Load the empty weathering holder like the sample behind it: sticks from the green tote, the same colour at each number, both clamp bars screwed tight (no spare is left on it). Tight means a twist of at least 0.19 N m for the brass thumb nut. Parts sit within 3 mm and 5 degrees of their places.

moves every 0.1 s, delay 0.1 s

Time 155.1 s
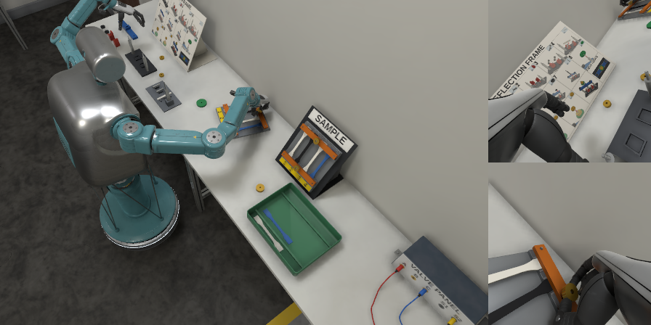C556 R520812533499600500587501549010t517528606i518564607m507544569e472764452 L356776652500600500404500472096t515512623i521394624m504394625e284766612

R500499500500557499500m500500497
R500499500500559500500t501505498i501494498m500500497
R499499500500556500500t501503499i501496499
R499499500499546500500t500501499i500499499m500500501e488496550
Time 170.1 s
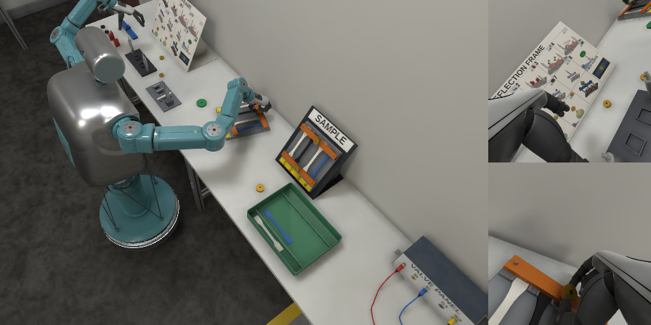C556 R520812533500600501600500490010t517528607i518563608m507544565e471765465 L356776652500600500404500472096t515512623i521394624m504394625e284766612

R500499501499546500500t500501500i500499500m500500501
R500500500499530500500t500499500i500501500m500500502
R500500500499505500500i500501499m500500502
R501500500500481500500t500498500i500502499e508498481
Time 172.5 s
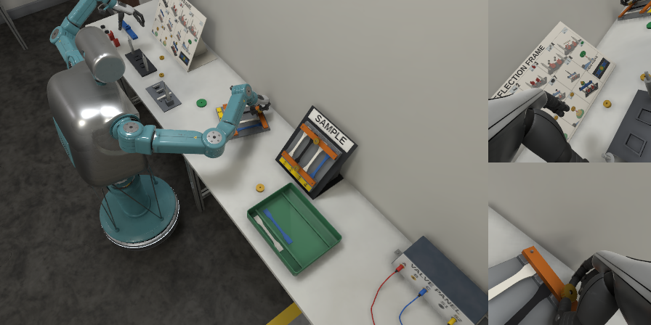C556 R520812533499600500596501528010t517528606i518564608m507544567e472767457 L356776652500600500404500472096t515512623i521394624m504394625e284766612

R500500500499559499500t500503498i501495498m500500497e493497552
R500500500499554500500t500502499i500497499m500500499
R500499500499543500500t500501500i500499500m500500501
R500500500499526500500t500499500i500501500
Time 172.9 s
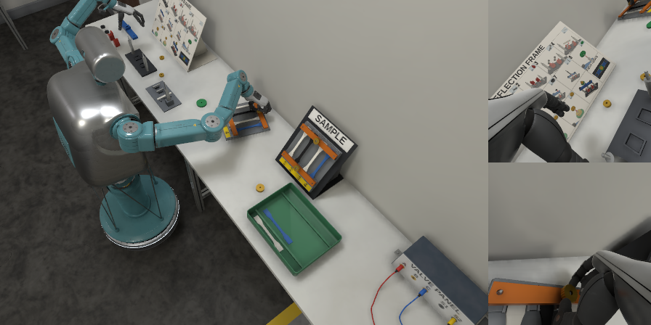C556 R520812533500600501589500455011t517528607i518564608m507544566e468766476 L356776652500600500404500472096t515512623i521394624m504394625e284766612

R500500500499500500500t500498500i500501500
R501500500499476500500t500497500i500502499e508499473
R502501499500457500500t500497500i500502499
R501501500500447501500t500496499i499505499m500500502
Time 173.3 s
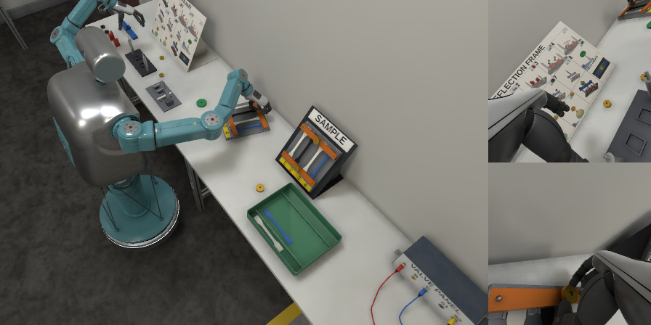C556 R520812533501600500598499478015t517525607i518566608m507544567e470766469 L356776652500600500404500472096t515512623i521394624m504394625e284766612

R500501500500443501500t500496499i499504500m500500505
R500500500500443501500t500498499m500500506e504498458
R500500500500445501500t500501500
R501499501501448501500t500503500i500497500m500500503e500496480
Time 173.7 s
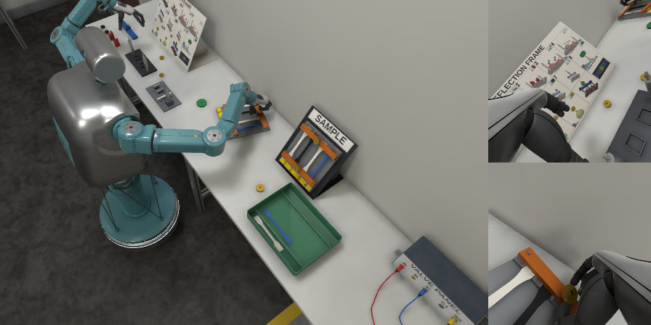C556 R520812533500600499583501555020t517522606i517570608m507544573e472766452 L356776652500600500404500472096t515512623i521394624m504394625e284766612

R501500501501451500500t501505500i501495500
R501499501501454500500t501505500
R501500501501458501500i500496500
R501500501501464501500
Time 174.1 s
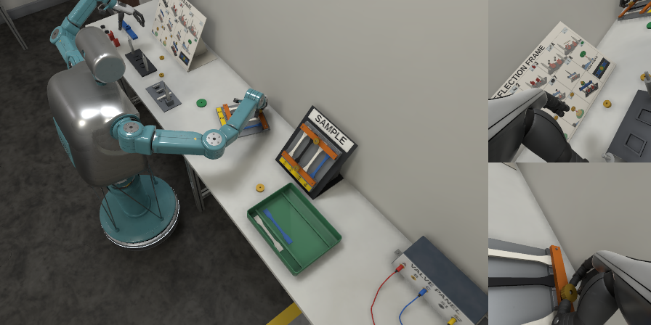C556 R521812533500600499532501595013t518527606i518565608m507544574e472766453 L356776652500600500404500472096t515512623i521394624m504394625e284766612

R500500500501479500500t499498500i500499500
R500500500500502499500t499501499i501497499m500500499
R500500499499523500500t499504498i501495498m500500497
R500500499500537500500t500505498i501495497
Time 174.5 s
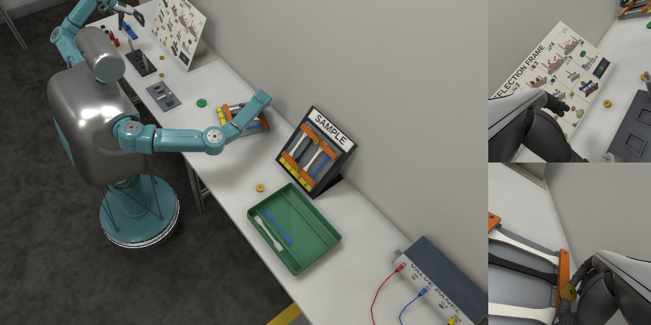C556 R521812533500600499529501596012t517527606i518564608m507544573e472767454 L356776652500600500404500472096t515512623i521394624m504394625e284766612

R500500499500543500500t501506498i501493497m500500497
R499499499500546500500i501493498m500500497
R499499500500549500500m500500497
R499499500501552499500m500500497
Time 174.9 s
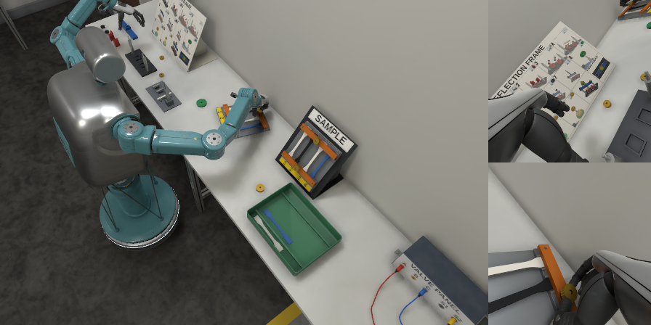C556 R520812533499600499581501559010t517529606i518564608m507544569e472765451 L356776652500600500404500472096t515512623i521394624m504394625e284766612

R500500500500554499500m500500497
R500500500500556500500i501494498m500500497e497497543
R500500501500557500500t500503498i500495498m500500497
R500500501499550499500t500502498i500496498m500500497
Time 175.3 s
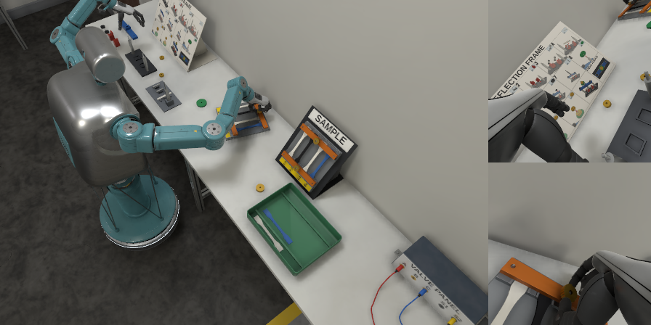C556 R520812533500600500600500494010t517529607i518563608m507544566e471765462 L356776652500600500404500472096t515512623i521394624m504394625e284766612

R500500500499539500500t501502499m500501498
R500500500500525500500t501501499i501497499m500501500
R500500500m500500502
R500500500499503501500
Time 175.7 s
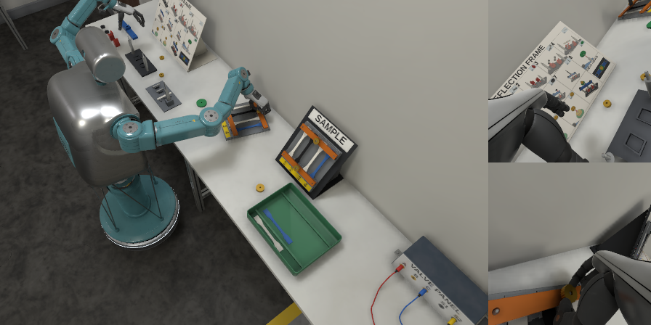C556 R520812533501600501585499448011t517528607i518564608m507545564e467765479 L356776652500600500404500472096t515512623i521394624m504394625e284766612

hold
Rm500500501
Rt501501499i500498499
R500500500500503501500t500501500i500499500
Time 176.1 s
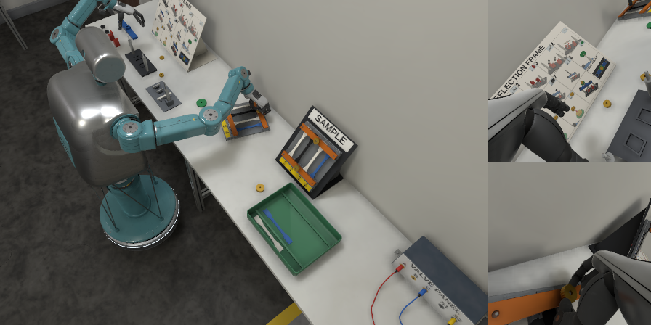C556 R520812533500600500585499447011t517528607i518564608m507544566e467765479 L356776652500600500404500472096t515512623i521394624m504394625e284766612

Rt500499500i500501500m500500499
R501500500500491501500t500498500i500501500
R501501500500476501500t500497500i500502499e509499472
R501501499500460501500t500497500i500503499
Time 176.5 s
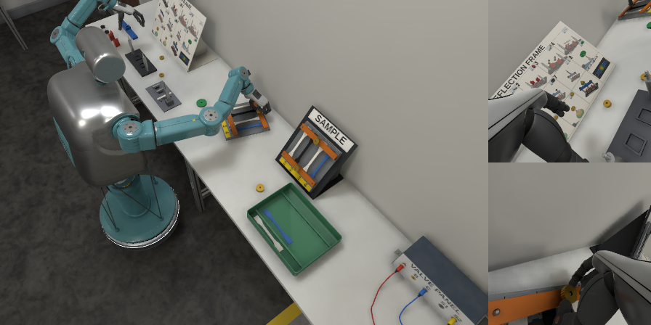C556 R520812533500600500591500459014t517526607i518565608m507544565e469765475 L356776652500600500404500472096t515512623i521394624m504394625e284766612

R501501500500448501500t499495501i499505500m500500502
R500501500500442501500t499496500i499504500m500499505e508500447
R500500500501442501500t500499499m500500506
R500499500501446501500t501502499m500500506
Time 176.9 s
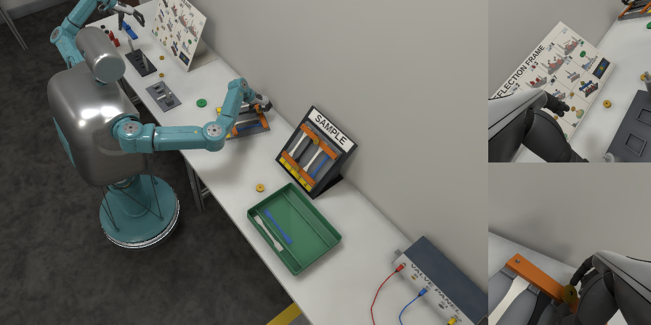C556 R520812533500600499594500535020t516521607i517570608m507543569e472765455 L356776652500600500404500472096t515512623i521394624m504394625e284766612

R500500501501449500500i500499500m499500505e500498478
R501500501501452500500t501505500i501495500
R501499501501454501500t500505500
R501500501500457501500i500495500
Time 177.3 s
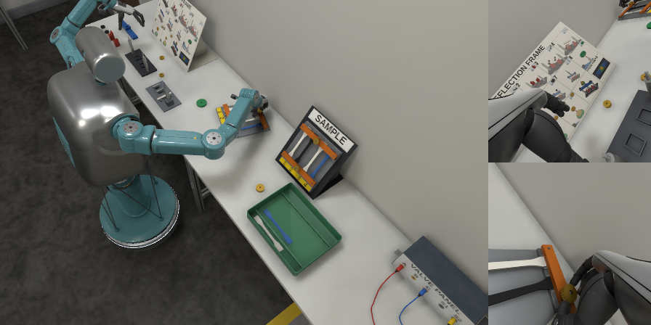C556 R520812533500600499549501587014t517526607i518567608m506543574e472765451 L356776652500600500404500472096t515512623i521394624m504394625e284766612

R501500501501462500500i500497500
R500500501501472500500t500497499i500499499
R499500500500496500500t500500498i501497498m500500499
R500500500499519500500t500503498i501495497m501500497
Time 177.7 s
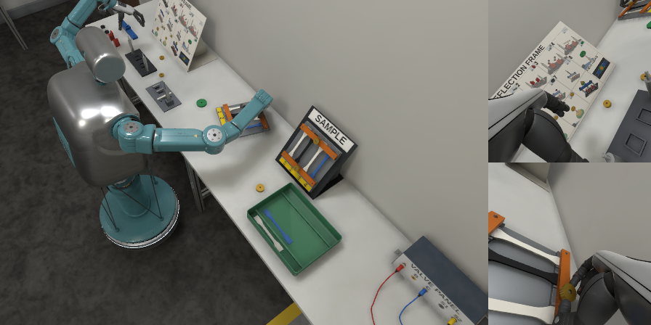C556 R521812533500600500516500599013t517526606i518565607m506543574e472766456 L356777652500600500404500472096t515512623i521394624m504394625e284766612

R500500498500534500500i501494498e502492478
R500500499501541500500t501504499m500500497e501494482
R499500499500545500500t501504499m500500497e499506493
R499500499500549500500t501505499i501493498m500500497
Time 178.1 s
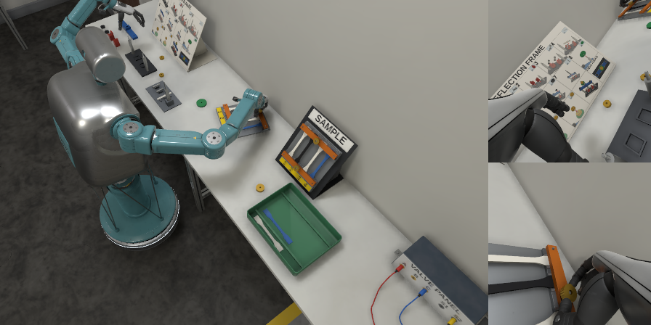C556 R520812533500600500559501581011t517528606i518564607m506543571e472764450 L356776652500600500404500472096t515512623i521394624m504394625e284766612

R499500500500553499500m500500497
R500500500500556499500m500500497
R500500500500558499500t500504498m500500497
R500500500500559500500e493498552
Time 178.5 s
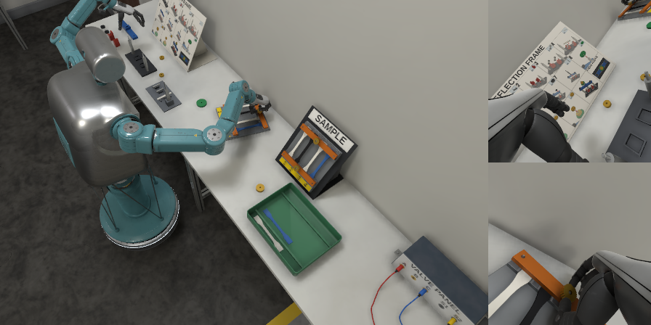C556 R520812532500600500600500507010t518528606i518564608m506543566e471767461 L356776652500600500404500472096t515512623i521394624m504394625e284766612

R500500501499555500500t500502499i501496499
R500500501499544499500t500501500i500499500m500500501
R500500500499525499500t501499500i500501500
R500500500499500500500t501498500i500502500
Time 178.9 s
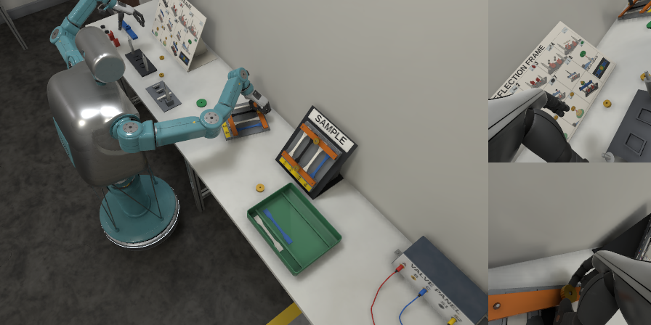C556 R520812533501600500586500449011t517528607i518565609m506543566e467766479 L356776652500600500404500472096t515512623i521394624m504394625e284766612

R501501500499476501500t501497500i500502499m500500501e508499474
R502501499500457501500t500497500i500502499
R501501499500446501500t499495499i499504499
R500500500500442501500e507500449
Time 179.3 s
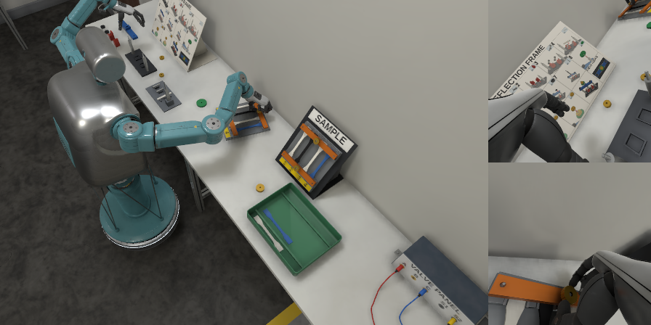C556 R520812533500600500600500498017t517524607i518568608m506543567e471766464 L356776652500600500404500472096t515512623i521394624m504394625e284766612

R500500500500443501500m500500501
R500500500500446500500t500501500i500501500m500500504
R501500501501448500500t500503500i500497500m500500507e500497480
R501499501501451501500t501505500i501495500
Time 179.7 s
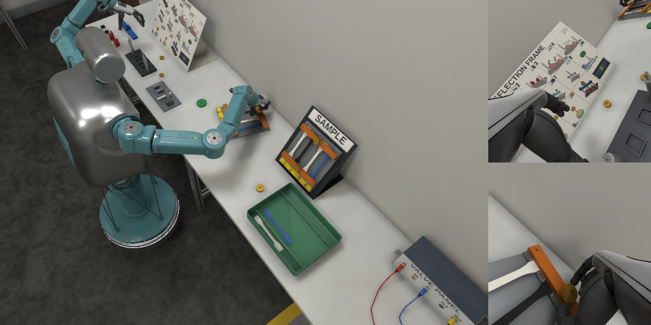C556 R520812533500600499572501569019t517523606i517569607m506543571e472766450 L356776652500600500404500472096t515512623i521394624m504394625e284766612

R501498501501454501500t501505500
R501500501501458501500i500496500
R501500501501464500500t500503500i499500500
R500500501501479500500t500501500i500501500
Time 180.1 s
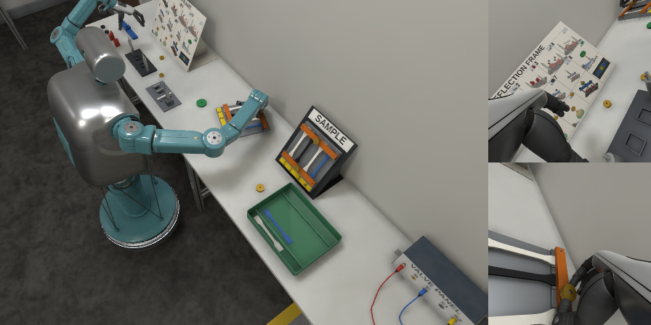C556 R521812533500600500520500598012t518527606i517565608m506543574e472767456 L356776652500600500404500472096t515512623i521394624m504394625e284766612

R500500500500503500500t499499499i500498499
R500500499500524500500t500502498i501495498m500500497
R500500499500536500500t500505498i501493497
R500500499500542500500i501494498m500500497
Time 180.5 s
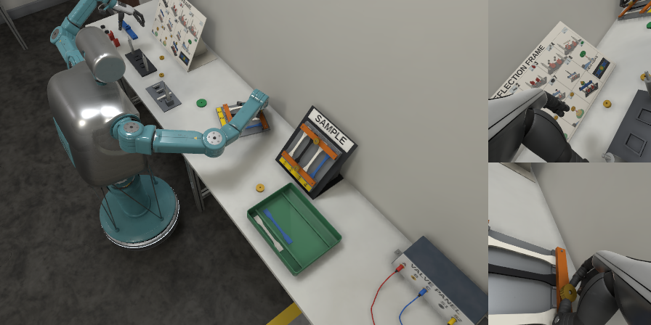C556 R521812533500600500543500590011t517528605i518564607m506543572e472766451 L356776652500600500404500472096t515512623i521394624m504394625e284766612

R499500499500546499500t500505499i501493498m500500497
R499500499500549499500m500500497
R500500500500552500500m500500497
R500500500500556500500m500500497
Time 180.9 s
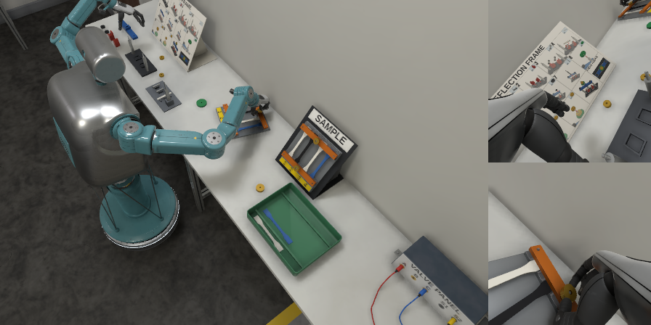C556 R520812533500600499591500542010t517528606i518564608m506543568e472765454 L356776652500600500404500472096t515512623i521394624m504394625e284766612

R500500500500558500500e496498544
R500500500500558500500t501504498m500500497
R500500500500552499500t501502499i501497499m500500499
R500500500500541499500t501500500i500501500m500500501
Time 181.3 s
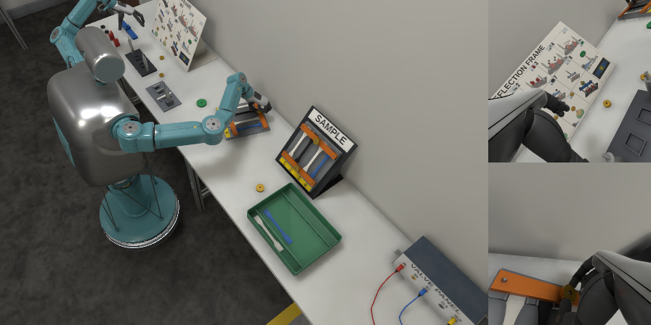C556 R520812533500600500594500465010t517528607i518564608m506543565e469765473 L356776652500600500404500472096t515512623i521394624m504394625e284766612

Rt500499500m500500502
R501501500499496501500t500498500i500502500
R501501500499472501500t500497500i500502500e509498471
R501501500500454501500t500497500i500503500
